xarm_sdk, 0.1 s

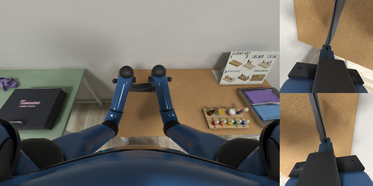R 586 -101 188, 35 1 -94, 94 4 35, 5. L 579 75 188, 35 1 -94, -94 -4 -35, 5. Base. Head 0 58. Camera 99 0 827, 53 0 -85, 0 -100 0
right.set_servo_cartesian([586.3, -100.9, 188.3, 159.4, 0.1, 92.2])
right.set_gripper_position(41)
left.set_servo_cartesian([578.6, 74.8, 188.0, -159.6, -0.2, -87.8])
left.set_gripper_position(42)
base.move(0.0, 0.0, 0.0)
head.move(0.0, 57.9)

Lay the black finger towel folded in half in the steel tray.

right.set_servo_cartesian([562.7, -116.0, 187.5, 155.2, 0.0, 92.0])
right.set_gripper_position(27)
left.set_servo_cartesian([556.0, 60.3, 188.3, -155.0, -0.1, -88.0])
left.set_gripper_position(0)
base.move(0.0, 0.2, 0.0)
head.move(-0.1, 57.9)
